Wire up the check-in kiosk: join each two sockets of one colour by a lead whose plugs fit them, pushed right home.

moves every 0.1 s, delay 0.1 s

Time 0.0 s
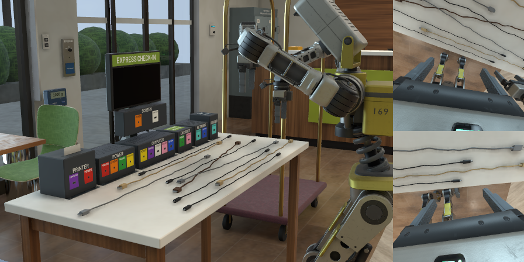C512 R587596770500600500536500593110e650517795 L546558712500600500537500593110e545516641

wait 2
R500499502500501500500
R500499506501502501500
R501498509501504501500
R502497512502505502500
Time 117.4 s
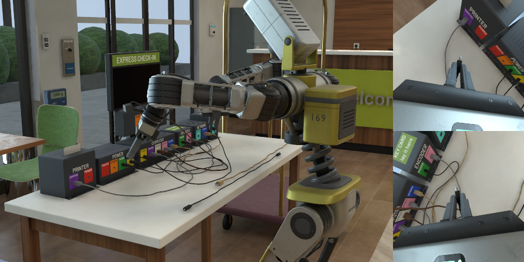C512 R514602756493586550599500515011e581541762 L443603642451587495491500600010e479542574

R467500461500491501500 L472510506500518501500
R466502462500491500500 L473515505501518501500
R465505463500491500500 L476520503501518500500
R464507464499491500500e470505473 L478523501500517500500
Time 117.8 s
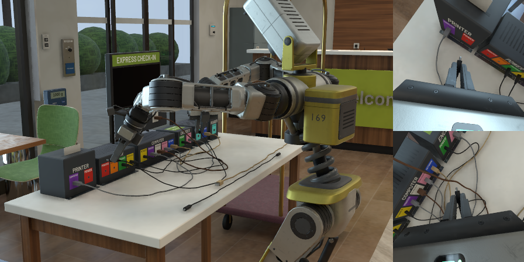C512 R499602738486586548596500529011e565541752 L430607645451587509519500598010e480544573

R463508465499490500500e471504470 L482524502500517500500
R464508466500490501500 L485524505500516500500
R469507469500492501500 L487521506500511500500
R474505475500494501500 L490517505500506500500
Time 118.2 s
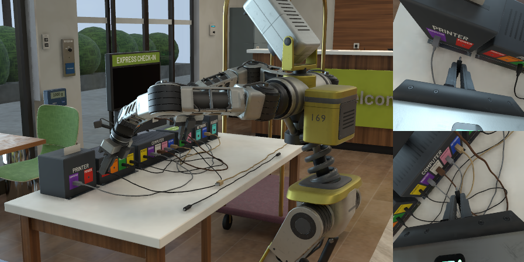C512 R483606723479587545591500542011e552544739 L422618646455587522543500590010e479548574

R484504485500496500500 L495510503
R494502494500498500500 L499504501
R499500499 L500500501
hold
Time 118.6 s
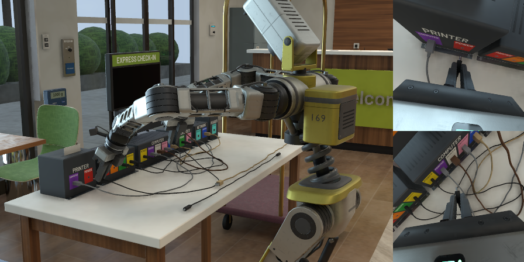C512 R476608715476587544588500548011e547547731 L419623648456587524548500588010e478549576

hold
hold
hold
L495500503
L490500506e496496511
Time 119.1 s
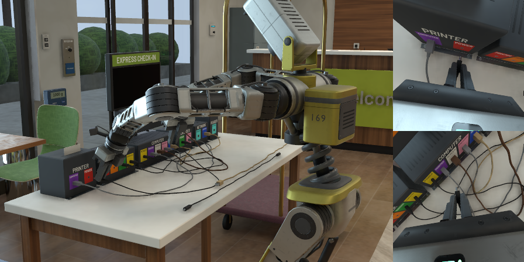C512 R476607715476587544588500548011e547547731 L418623648456587524548500588010e477549577

L489500506500500501500
L490500505
L492501504
L493500504
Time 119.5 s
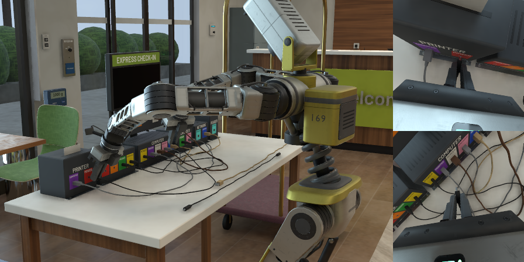C512 R476607715476587544588500548011e547547731 L414623650456586524548500588010e476549581

hold
L495499502501500502500
L497500502
hold
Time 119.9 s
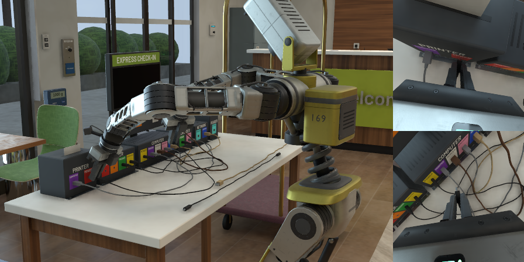C512 R476607715476587544588500548011e547547731 L414623651456586524548501588010e475549582

L497500502
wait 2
L494500503
L492500505
L490500506
L489500507502500502500
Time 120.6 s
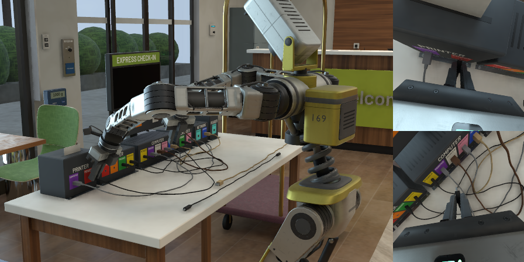C512 R476607715476587544588500548011e547547731 L413623651456587523548501588010e475549583

L488500507
hold
hold
L493498503502501503500
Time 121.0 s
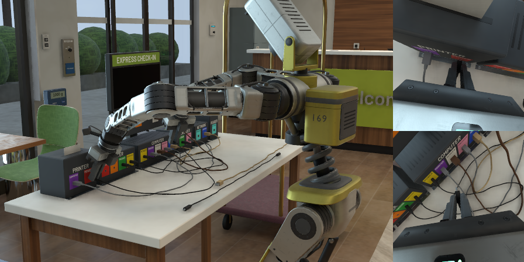C512 R476607715476586544588500548011e547547731 L413623651457587523547500588010e475549584

L498497501501501502500
hold
L498497502501500501514
L498497502
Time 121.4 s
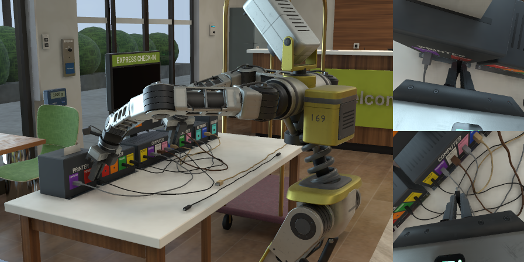C512 R476607715476587544588500548011e547547732 L413623651457587523548500588010e475549583

hold
hold
hold
L502503499
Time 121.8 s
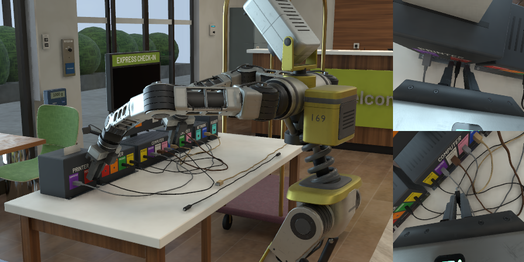C512 R476607715476587544588500548011e547547732 L413622651456587524548500588024e475549583

L502505499
L501504499
L501501499
hold
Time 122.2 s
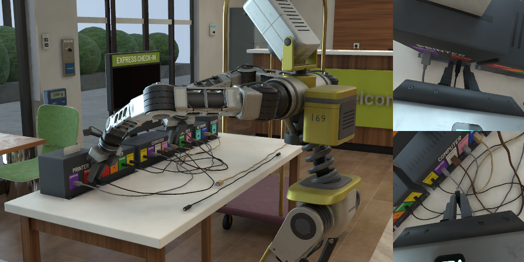C512 R476607715476587544588500548011e547547731 L413624651456587524548500588024e475549583

hold
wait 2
L501500499500500500476
hold
L500500500
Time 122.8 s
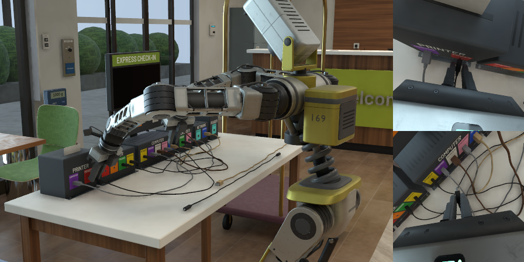C512 R476607715476587544588500548011e547547731 L414624651456587524548500588011e475549582

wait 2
L497500502500500501500
L494500503
L492501504502500504500
L491502505504500507500
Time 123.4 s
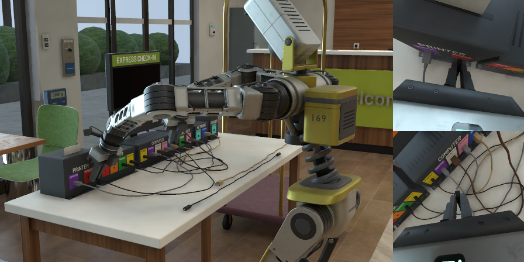C512 R476607715476587544588500548011e547547731 L414624651456587524548500588010e475549583

L490502505504500507500
L490502505503500505500
L490501505501500501500
L490500505499500497500
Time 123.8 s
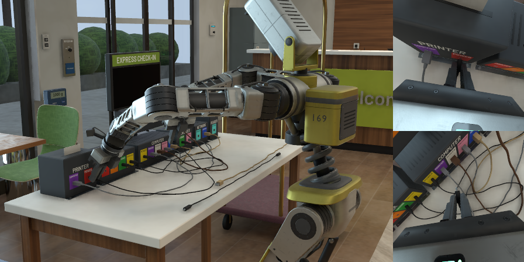C512 R476607715476586544588500548011e547547731 L413624651451583526548501588010e476550581

L490499505497500494500
L491499505497500494500
L492499505499500499500
L493500505502500504500
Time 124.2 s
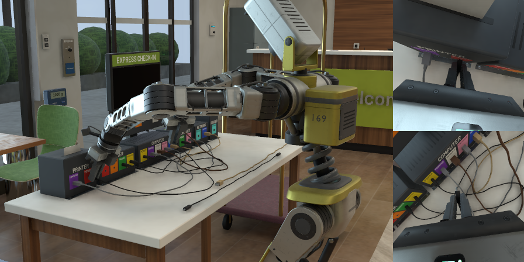C512 R476607715476587544588500548011e547547731 L413624651459589522548500588010e475549585

L492501505503501505500
L491501506503501505500
hold
hold
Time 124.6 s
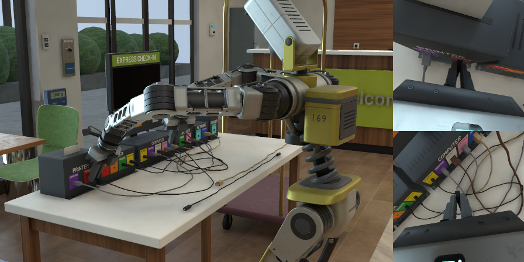C512 R476607715476586544588500548011e547547731 L413624651456587523548501588010e475549584

L496500503501500501500
L501500500501500500500
hold
L501499500
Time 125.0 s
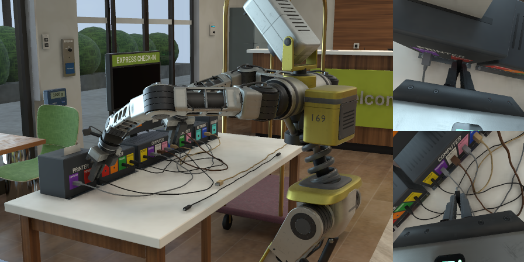C512 R476608715476587544588500548011e547547732 L413624651456587524548500588010e475549583

hold
hold
L501499500500501500514
hold
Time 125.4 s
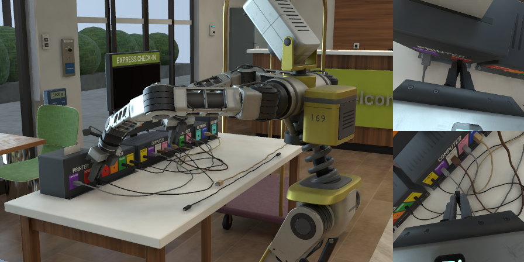C512 R476607715476587544588500548011e547547732 L413624651456586524548500588011e475549583

L501500500500500500500
hold
L502498499
L505493497e502494495
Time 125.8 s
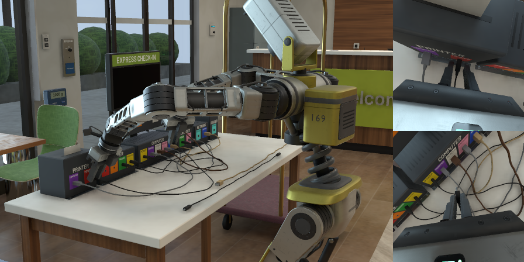C512 R476607715476587544588500548011e547547731 L413624651456587524548500588024e475549583

L510486494
L516480492
L523477492
L531477496
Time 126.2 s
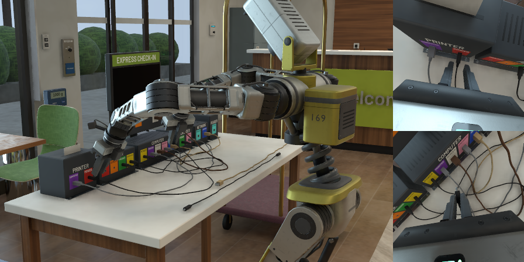C512 R476607715476587544588500548011e547547731 L420615648456586524548500588024e479546575

L535480500
L534484503
L526489503
L514495502
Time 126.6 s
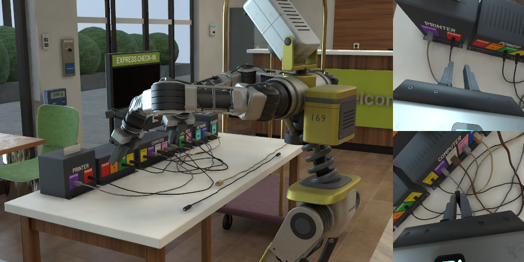C512 R476607715476587544588500548011e547547731 L433608649456586524548500588024e482545569

hold
L500500500
L500500500
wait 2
B500500503
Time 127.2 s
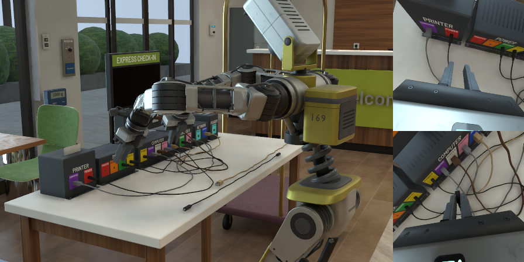C512 R476607715476587544588500548010e547547731 L436608649456587524548500588024e482545569

B500500513
B501500527
L500500499 B503500540
R499500499 B504500551
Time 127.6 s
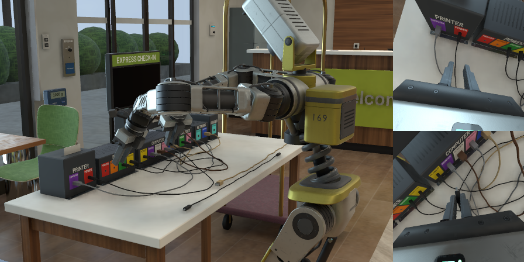C512 R472607709474587542585500553010e544547730 L435607640455587521543500590024e485545564

R499500499 L500500499 B504500561
B504500568
L500500499 B504501572
B504501573
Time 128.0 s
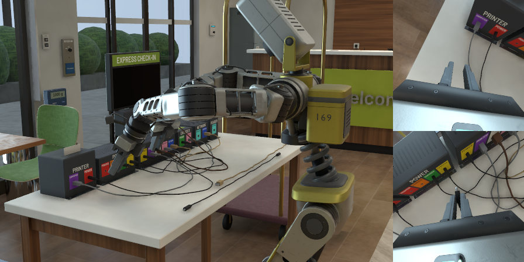C512 R460607686466587537573500568010e527547721 L437607611451587512525500597024e500545548

L500500499 B504500571
B504500566
B504500559
L499500501 B503500550
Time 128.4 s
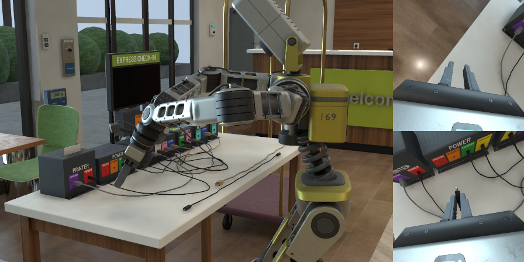C512 R452607658459587529557500582010e510547706 L446607580450587502504500600024e521545531

B503500538
B502500525
R500500501 L500500501 B501500511
R500500502 L499500502
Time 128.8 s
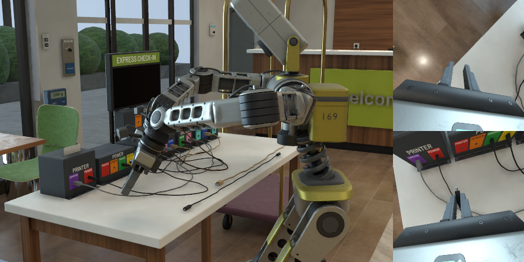C512 R450607644456587524548500588010e502547697 L452608567450587497493500600024e534545524

hold
hold
hold
R494502507 L500500500
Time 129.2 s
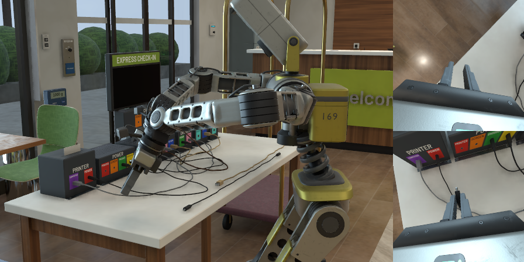C512 R450607645456587524548500587010e502547697 L452607567450587497494500600024e534545525

R487505517
R479510528
R473513535
R471514536
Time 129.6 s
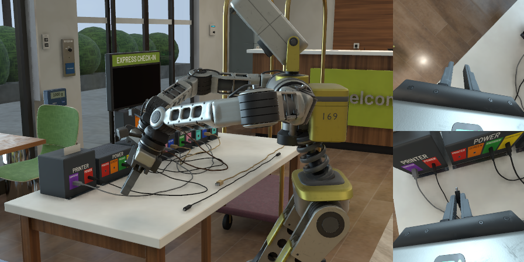C512 R442611656456587524548500587010e502550704 L452607567450587497494500600024e534545525

R473516532
R478519523
R484521514e499511497
R489518507
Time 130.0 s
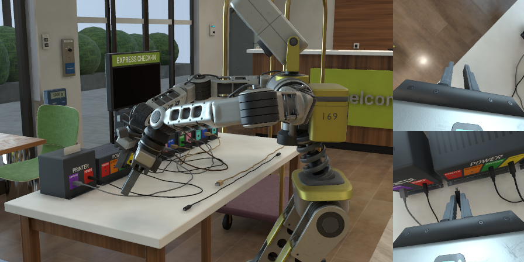C512 R432620667457587524549500587010e502555706 L452607567450587497494500600024e534545525

R493512503
R497506502
hold
hold
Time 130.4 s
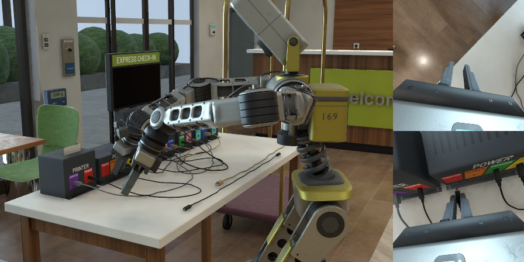C512 R430623668456587524548500588010e502557705 L452607567450587497494500600024e534545525

R500500500
hold
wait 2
R495500502
R489500504
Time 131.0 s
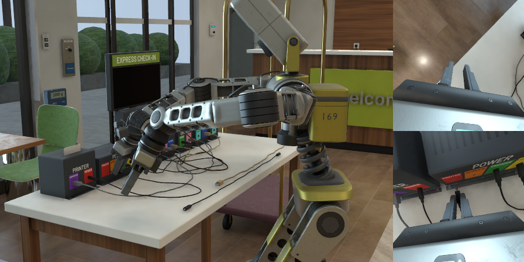C512 R429623668456587524548500588010e502557705 L452607567450587497494500600024e534545525

R488500505
R490500504
R492499504
R494500503501500501500
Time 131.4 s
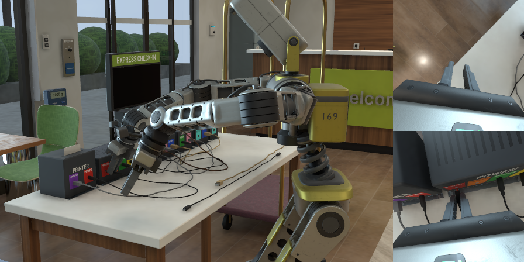C512 R425623670457587524548500587011e502558703 L452607567450587497494500600024e534545525

R494500503
hold
hold
R494501504500500502500
R491501505
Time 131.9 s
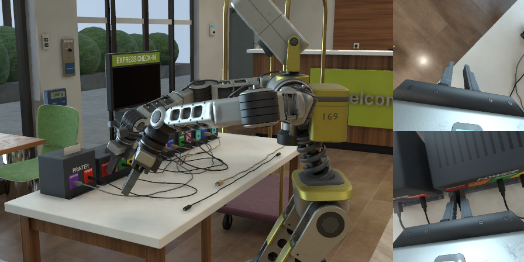C512 R424623670456587525549499587010e502559702 L452607567450586497494500600024e534545525

R488501507501500502500
R487501508
R489502507501499503500
R488502507
